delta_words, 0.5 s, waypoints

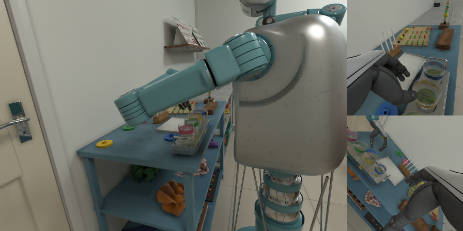R 365 47 1061, 0 100 0, -98 0 17, 96, tips 15 -12 123, 21 106 124, 4 106 125. L 50 226 907, 45 86 24, 47 0 -88, 35, tips 15 -22 124, 21 -72 126, 4 -72 125. Base. Camera 378, -2 28 96, 100 7 0

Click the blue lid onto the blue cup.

R right 0t500500500 L left 76 down 66 near 28 tipnear 12 tipleft 22 open 1t500501500i500500500m500500500 B500500500
